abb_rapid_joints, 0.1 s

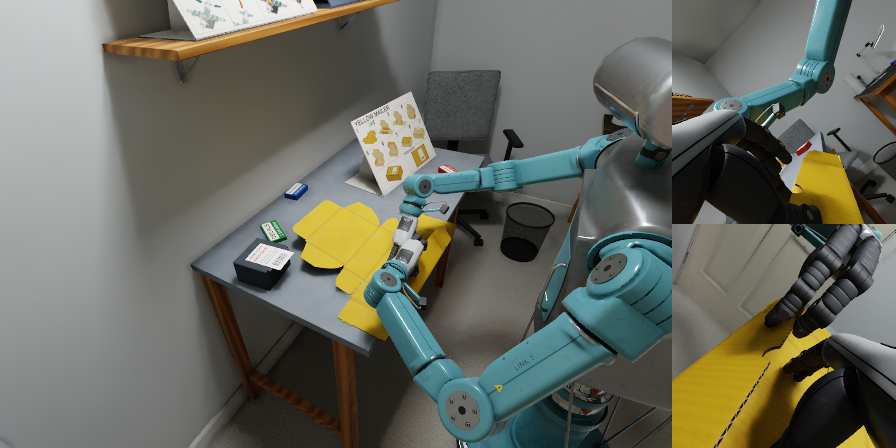R joints 63 19 -61 81 79 -67 -43, 509 -8 15, 2 4 -100, 2 100 4, 96, tips 14 -13 122, 21 104 125, 4 107 126. L joints 38 31 -38 96 112 -56 -70, 452 28 73, 1 -67 -74, -3 74 -67, 51, tips 20 -15 125, 21 -81 126, 4 -80 125. Torso joints 267. Base. Camera 239 736 734, 44 -67 -60, -85 -52 -5
T_ROB_R: MoveAbsJ [63.2,19.4,-60.6,80.6,79.0,-67.2,-43.1], vmax, fine, tool0;
T_ROB_R: g_MoveTo 96.0;
T_ROB_R: Set_thumb [14.4,-13.2,122.4];
T_ROB_R: Set_index [21.2,104.2,124.7];
T_ROB_R: Set_middle [3.6,106.8,125.6];
T_ROB_L: MoveAbsJ [37.7,31.4,-37.9,95.5,111.6,-56.4,-70.0], vmax, fine, tool0;
T_ROB_L: g_MoveTo 50.7;
T_ROB_L: Set_thumb [20.0,-14.8,125.0];
T_ROB_L: Set_index [21.0,-80.7,125.6];
T_ROB_L: Set_middle [4.2,-80.3,125.4];
Set_torso [267.4];
Set_base [0.0,0.0,0.0];

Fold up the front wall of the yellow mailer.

T_ROB_R: MoveAbsJ [62.8,19.0,-61.0,79.3,78.9,-67.1,-43.8], vmax, fine, tool0;
T_ROB_R: Set_thumb [16.4,-9.1,124.4];
T_ROB_R: Set_index [21.2,106.2,124.6];
T_ROB_R: Set_middle [3.8,108.8,125.8];
T_ROB_L: MoveAbsJ [39.6,29.7,-38.2,91.6,112.6,-59.4,-72.6], vmax, fine, tool0;
T_ROB_L: g_MoveTo 48.1;
T_ROB_L: Set_thumb [11.3,-17.3,123.9];
T_ROB_L: Set_index [21.0,-80.6,125.6];
T_ROB_L: Set_middle [4.2,-80.9,125.4];
Set_base [-0.1,0.0,0.0];
